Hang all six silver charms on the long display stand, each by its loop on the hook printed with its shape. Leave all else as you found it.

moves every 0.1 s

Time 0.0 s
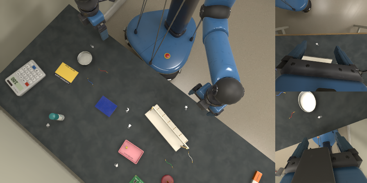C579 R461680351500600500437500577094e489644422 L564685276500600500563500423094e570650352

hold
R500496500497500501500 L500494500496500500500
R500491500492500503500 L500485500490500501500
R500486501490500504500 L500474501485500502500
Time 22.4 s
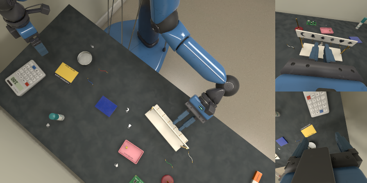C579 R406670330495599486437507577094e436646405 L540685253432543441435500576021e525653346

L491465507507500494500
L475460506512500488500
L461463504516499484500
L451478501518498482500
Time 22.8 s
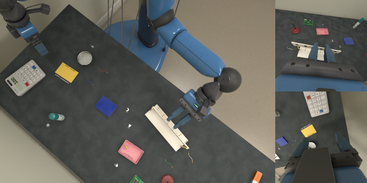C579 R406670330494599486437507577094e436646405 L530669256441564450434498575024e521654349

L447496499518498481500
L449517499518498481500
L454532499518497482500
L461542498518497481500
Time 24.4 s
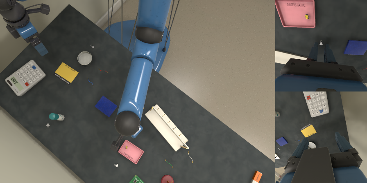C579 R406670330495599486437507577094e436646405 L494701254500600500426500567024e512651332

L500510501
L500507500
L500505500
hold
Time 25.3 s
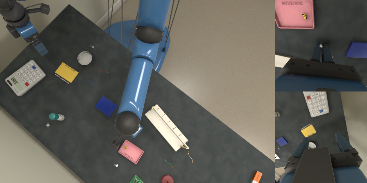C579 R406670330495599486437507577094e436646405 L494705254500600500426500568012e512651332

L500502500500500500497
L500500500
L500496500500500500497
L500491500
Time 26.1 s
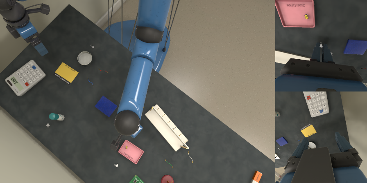C579 R406670330495599486437507577094e436646405 L494701254500600500426500568012e512651332

hold
L500497499499500501505
L501493499498500502500
L502486501496500504500
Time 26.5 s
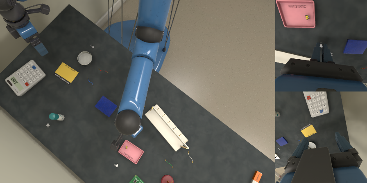C579 R406670330495599486437507577094e436646405 L494700254499600499426500568012e512651333

L503478501495501507500
L506475501494502508500
L509475501493501508500
L512475500492501509500
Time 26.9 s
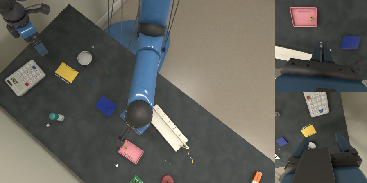C579 R406670330495599486437507577094e436646405 L497689255487598489428498569012e515652338

L515475500492501509500
L517477500493501509500
L518480500493501508500
L519482500493501508500
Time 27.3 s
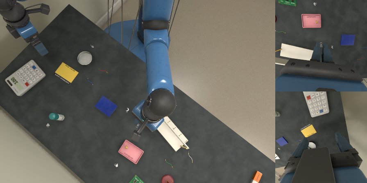C579 R406670330495599486437507577094e436646405 L504679255474594477429497571012e518653342

L519484500493501508500
L520486500493501507500
L521488500493501507500
L521491500493501507500
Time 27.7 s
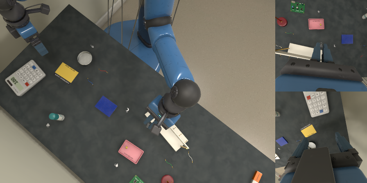C579 R406670330495599486437507577094e436646405 L513672255462587468431497572012e519653345

L522493500494501506500
L522494500494501506500
L522495499494501507500
L522497499494501507500
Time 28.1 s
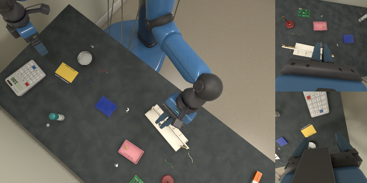C579 R406670330495599486437507577094e436646405 L523670255453579460432497574012e521653346

L523499499493501507500
L523501498493500507500
L523503498494500506500
L522505498494501506500
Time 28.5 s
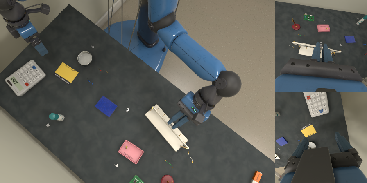C579 R406670330495599486437507577094e436646405 L532670254446570454433497574012e523653345

L521506497493501506500
L519508497494500506500
L518510496494500506500
L516511496494500506500
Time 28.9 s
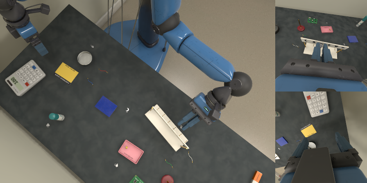C579 R406670330495599486437507577094e436646405 L541673253439560448434498575012e527653343

L513512496495500505500
L509514495495500504500
L505514494495501504500
L501512494496500504500
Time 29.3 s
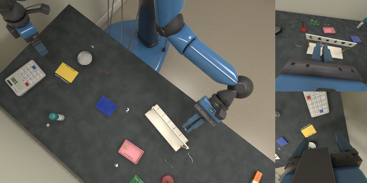C579 R406670330495599486437507577094e436646405 L546679251434550444435500576012e530652341

L499510494497500504500
L498508496497500503500
L498505497498500502500
L498503499499500501500
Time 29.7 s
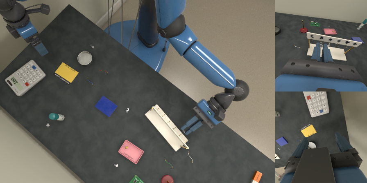C579 R406670330495599486437507577094e436646405 L546683248431543442435500576012e531652340

hold
L500500500
hold
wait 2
L499501499
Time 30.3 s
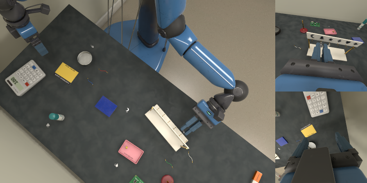C579 R406670330495599486437507577094e436646405 L546684248431542441435500576012e531652340

L497503498
L497504498
L497504498
L497504498
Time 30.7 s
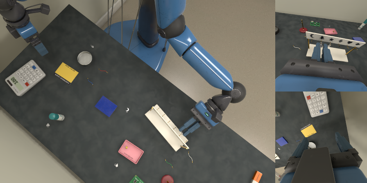C579 R406670330495599486437507577094e436646405 L544685247431542441435500576012e531652340

L497503498
L498502498
L498502499
hold
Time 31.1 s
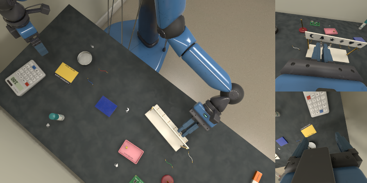C579 R406670330495599486437507577094e436646405 L543687246431543441435500576012e531652340

hold
hold
L500500500500500500510
L500500500500500500508
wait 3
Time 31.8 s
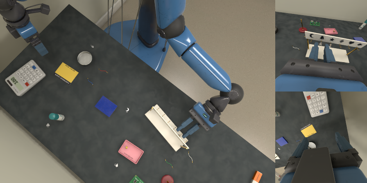C579 R406670330495599486437507577094e436646405 L543687246431543441435500576022e531652340

hold
hold
hold
hold
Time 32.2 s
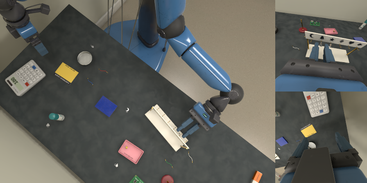C579 R406670330495599486437507577094e436646405 L543687246431543441435500576020e531652340

hold
hold
hold
hold
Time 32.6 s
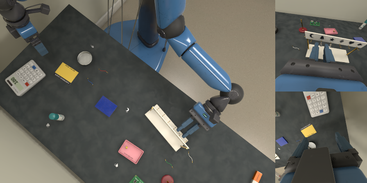C579 R406670330495599486437507577094e436646405 L543687246431543441435500576020e531652340

hold
hold
hold
hold
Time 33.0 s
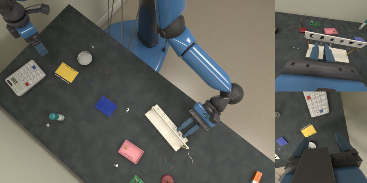C579 R406670330495599486437507577094e436646405 L543687246431543441435500576020e531652340

hold
hold
hold
hold
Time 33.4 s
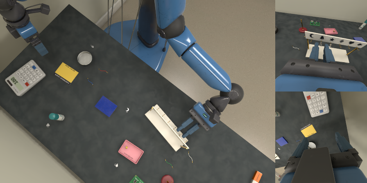C579 R406670330495599486437507577094e436646405 L543687246431543441435500576020e531652340

hold
hold
hold
hold
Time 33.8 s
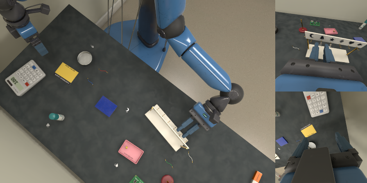C579 R406670330495599486437507577094e436646405 L543687246431543441435500576020e531652340

hold
hold
hold
hold
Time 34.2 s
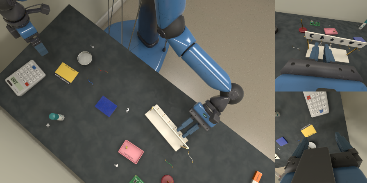C579 R406670330495599486437507577094e436646405 L543687246431543441435500576020e531652340

hold
hold
hold
hold
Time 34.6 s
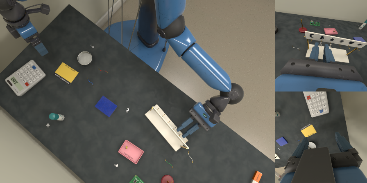C579 R406670330495599486437507577094e436646405 L543687246431543441435500576020e531652340

hold
hold
hold
R493498503496495504500 L503496503
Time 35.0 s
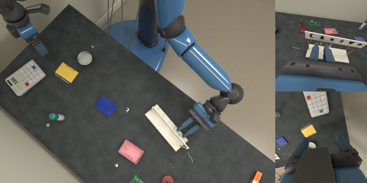C579 R406670330494599485436507576094e436646405 L543687246431543441435500576020e531652340

R485496506491489510500 L505491507
R473493511486482518500 L500484514499501498500
R463490516482475526500 L492479521499503495504
R461489517482475530500 L483478525498504490500
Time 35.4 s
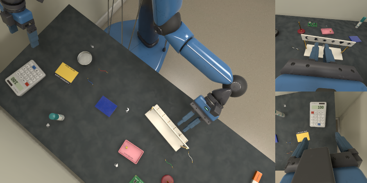C579 R393667335474587459415499552094e440651420 L542679253432546443437505578020e528653344

R465490515485479529500 L476478525498506486500
R474493510489486522500 L471480522498507485500
R484496505494492514500 L469483519498508485500
R493498502497496508500 L467486517498509485500
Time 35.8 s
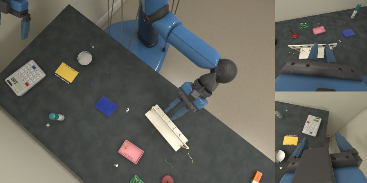C579 R383664339461570441409479536094e446654434 L529671263439560448449521584024e518654354

L465488516498509485500
R500500500 L463489514499510485500
L460490511499510486500
L455493506499510486500
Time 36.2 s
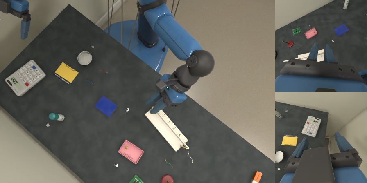C579 R383664339460569440409479536094e447654435 L511666268448573455468532589024e513653362

L450495503500511486500
L446497508500511487500
L444499517500511487500
L448500531501511488500
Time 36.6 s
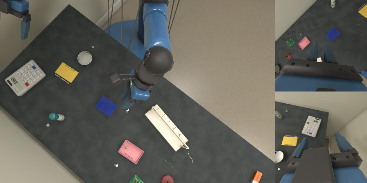C579 R383664339460569440409478536094e447654435 L487665274458583464491536593024e517653366

L453501542501511489500
L460504548501511490500
L466506552502510491500
L470507553503510491500
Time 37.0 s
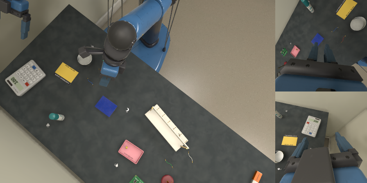C579 R383664339460569440409479536094e447654435 L470667296467590471512534593024e527652371

L474510554503511490500
L476513555503512490500
L479517555504513490500
L482520553505514489500
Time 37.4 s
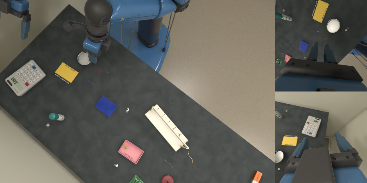C579 R383664339460569440409479536094e447654435 L460673320478595480534527590024e537651366

L483523548506514489500
L484526542506514489500
L487531536507514490500
L490535530507514490500
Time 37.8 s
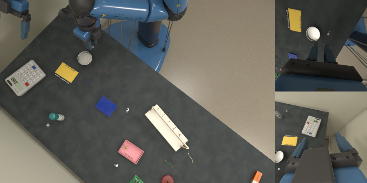C579 R383664339460569440409479536094e447654435 L454684335489599489553515583024e534652358

L491535522507513491500
L492533514506511493500
L495525507505508496500
L499515503503505497500
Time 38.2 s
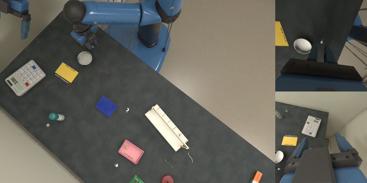C579 R383664339460569440409479536094e447654435 L451697342499600499568502574024e529653357

L500507500
L500502500
hold
hold
L500506500
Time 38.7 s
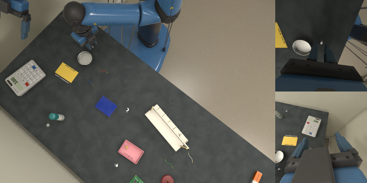C579 R383664339460569440409479536094e447654435 L451699342500600499569500572024e528653357

L500513500
L501513501
L500510501
L500507500
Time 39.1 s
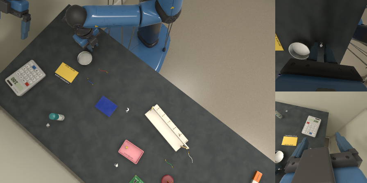C579 R383664339460569440409479536094e447654435 L451705343500600500569500573024e529653357

L500505500
hold
L500502500500500500484
hold
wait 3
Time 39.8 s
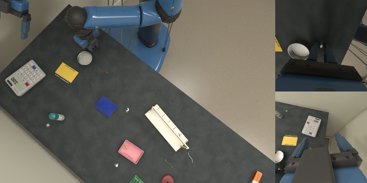C579 R383664339460569440409479536094e447654435 L451705342500600500569500573024e529653357

hold
hold
hold
L499501499
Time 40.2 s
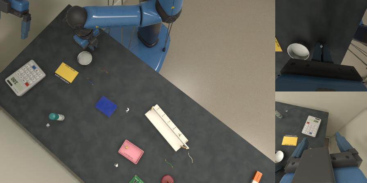C579 R383664339460569440409479536094e447654435 L451705343500600500569500572009e529653357

L499498499
L500493499500500500497
L500489500
L500488501
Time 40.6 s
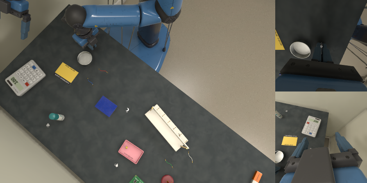C579 R383664339460569440409479536094e447654435 L450702342500600500569500572008e529653357

L500492501
L500497500
hold
hold
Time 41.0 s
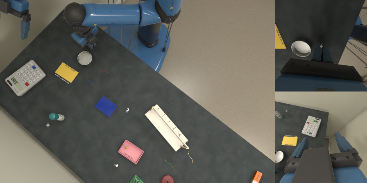C579 R383664339460569440409479536094e447654435 L450701342500600500569500572008e528653357

L501497499500499500500
L504493497500498501500
L509483493500494502500
L514474487499490503500
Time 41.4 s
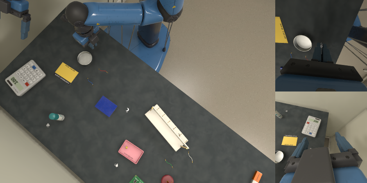C579 R383664339460569440409479536094e447654435 L452697341499600500565501576008e530653357

L517469479499486504500
L518467473499484504500
L516470469498485504500
L514474467497486504500
